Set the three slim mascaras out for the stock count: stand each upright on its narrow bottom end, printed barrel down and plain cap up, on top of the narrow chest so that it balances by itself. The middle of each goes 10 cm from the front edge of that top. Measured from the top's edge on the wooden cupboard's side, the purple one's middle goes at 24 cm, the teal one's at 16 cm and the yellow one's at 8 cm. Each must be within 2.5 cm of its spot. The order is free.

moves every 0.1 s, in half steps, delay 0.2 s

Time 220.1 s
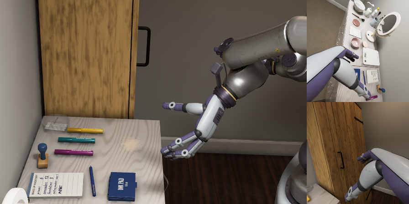C528 R572654605417554512483455588106t516488636i528615637m505616638r482616634 L524656501412541526496441580106t517512636i528385637m505384638r482384634

hold
Lm500501500
Lm500519500r501510502
Lm500542495r504541499
Lm500565476r506569479
Li500501500m500560461r505570459
Lr503543463
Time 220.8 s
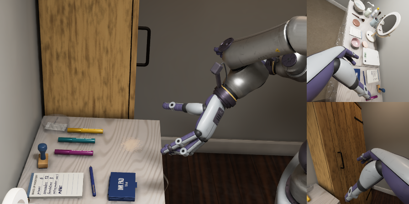C528 R572654605417554512483455588106t516488636i528615637m506616638r482616634 L524656501412541526496441580097t517512636i528385637m505414636r485409636

hold
Lm500504494r500505490
Li500501500r500503491
L493502508496506501500t500494501i499509501r500503493
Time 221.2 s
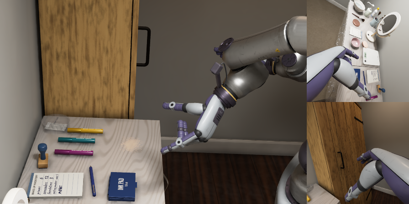C528 R572654605417554512483455588106t516488636i528615637m506616638r482616634 L524656501412541526496441580072t517512636i528386637m505463600r489466596

L482506524491514501500t500489501i499514501
L475510534485522502500t500487501i499514501
L476514536480526504500t500488500i499512500
L477516535478530504500t500489500i499511500
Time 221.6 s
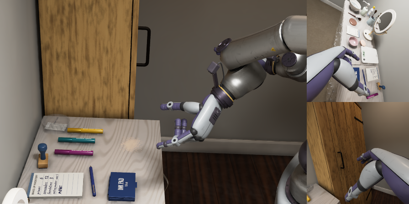C528 R572654605417554512483455588106t516488636i528615637m505616638r482616634 L521657505414542530502445583058t517504637i527397638m506464599r489469589

L477518535478530504500t500488500i499510500
L477520533478530504500t500488500i499511500
L478520535477530505500t500489500i499511500
L479518533477528505500t500490500i499512500
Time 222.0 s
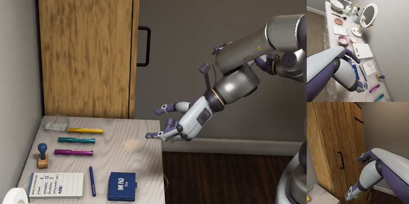C528 R572654605417554512483455588106t516488636i528615637m506616638r482616634 L516661513421545541523459589037t517490637i526410639m506464599r489470589

L478520535475528505500t500491500i499512500
L479520533475526505500t500491500i500506500
L479520533475526505500t500495500
L477520533475528505500t500494499i499510498m500501498r500500498
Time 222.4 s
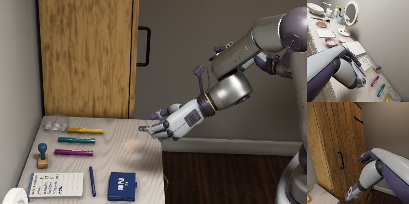C528 R572654605417554512483455588106t516488636i528615637m506616638r482616634 L512665521429551549543477587017t517478637i525425639m506464599r489470589

L477520533475528505500t500499500i500502500m500499500r500500499
L477520533475526507500t500498499i500503499m500499500
L479518533475526507500t501490498i500506498m500501497r500501498
L477518533475526507500t500498500i500498500m500500501r500500501
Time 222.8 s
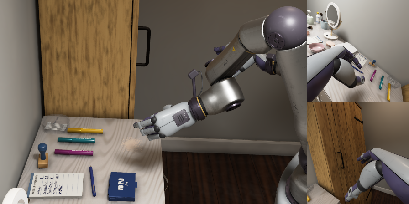C528 R572654605417554512483455588106t516488636i528615637m506616638r482616634 L508670528438558553561494579009t517473637i524431638m505464598r489469587

L478518531475524507500m500500501
L477520533473526506500t499503501
L479518533473526506500
L477518533475524507500
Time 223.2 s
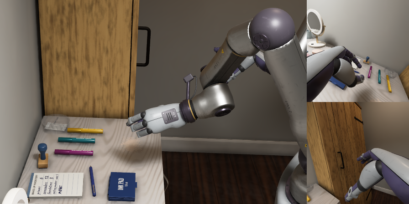C528 R572654605417554512483455588106t516488636i528615637m505616638r482616634 L503675535445565552575512565007t517470636i524429638m505464598r489470588

L477518533474524509500
L475518532472524508500
L475516532472524508500
L478516531474524509500
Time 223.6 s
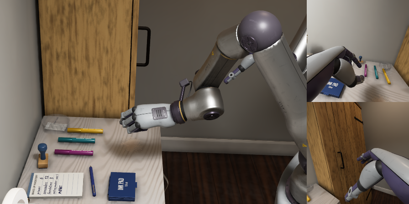C528 R572654605417554512483455588106t516488636i528615637m505616638r482616634 L498679542451573548585528545008t517470637i524428638m506463599r489470588

L478516531474524509500
L477518533472524508500
L475516532474524509500
L475516532474524511500
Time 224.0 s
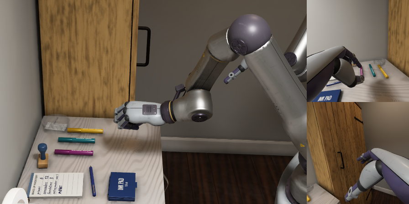C528 R572654605417554512483455588106t516488636i528615637m506616638r482616634 L493683549455579541589540522008t517470637i524428638m505463599r489470588

L478516531472524510500
L478516531472522510500
L476516530474522511500
L476514530474524511500
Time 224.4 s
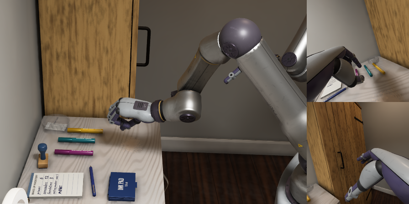C528 R572654605417554512483455588106t516488636i528615637m505616638r482616634 L488687556455584532587548496008t517470637i524428638m505463599r489470588

L476514528474524511500
L476514530474522511500
L476516530474522511500
L476514530473524513500
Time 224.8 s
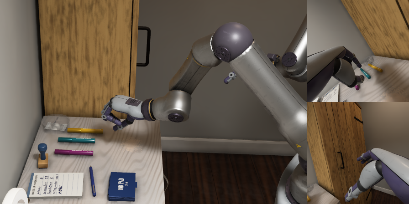C528 R572654605417554512483455588106t516488636i528615637m505616638r482616634 L483690562453586523580552471008t517470637i524428638m506463599r489470588

L476514528473524513500
L476512528475522513500
L475514528475522513500
L475514528473522513500
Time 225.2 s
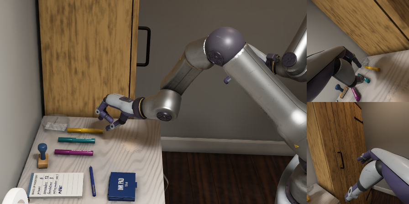C528 R572654605417554512483455588106t516488636i528615637m506616638r482616634 L477693568449585514568550447008t517470637i524428638m505463599r489470588

L475512526473522513500
L475512526475522513500
L475512526475524513500
L475514526475524513500
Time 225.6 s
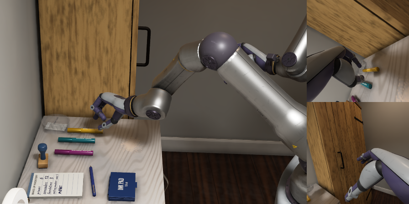C528 R572654605417554512483455588106t516488636i528615637m506616638r482616634 L472696574442582506553543427008t517470637i524428638m506463599r489470588

L473512525474522515500
L474512523474522515500
L476510524475522513500
L482510517482516509500
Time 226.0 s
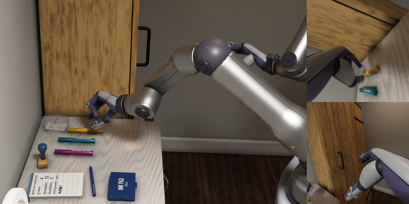C528 R572654605417554512483455588106t516488636i528615637m505616638r482616634 L466699579435576501535532412008t517470637i524428638m505463599r489470588

L491504508492508506500
hold
hold
L500500500500500500500
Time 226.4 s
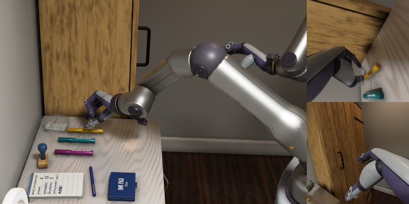C528 R572654605417554512483455588106t516488636i528615637m506616638r482616634 L462700582430572500524523406008t517470637i524428638m505463599r489470588

L494502506495506503500
L488504511487510507500
L491504508490508505500
hold
hold
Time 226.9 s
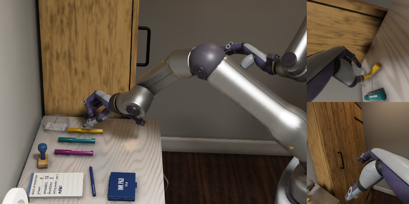C528 R572654605417554512483455588106t516488636i528615637m505616638r482616634 L461700583428570500520520404008t517470637i524428638m505463599r489470588

L475514494501504503500
L452526487500506506500
L459532489500504506500
L482530498
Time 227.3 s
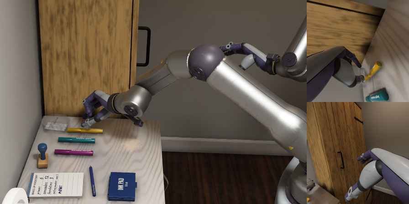C528 R572654605417554512483455588106t516488636i528615637m505616638r482616634 L458701583427569501517519403008t517470637i524428638m505463599r489470588

L496528501
L500520500
L502512501
hold
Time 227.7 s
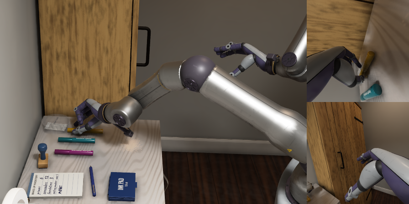C528 R572654605417554512483455588106t516488636i528615637m505616638r482616634 L453708582426567502515519403008t517470637i524428638m505463599r489470588

L500504500
Lt503501501
Lt503498501i500502500
Lt502496500i500504500
Lt502495500
Lt502495500i500504500
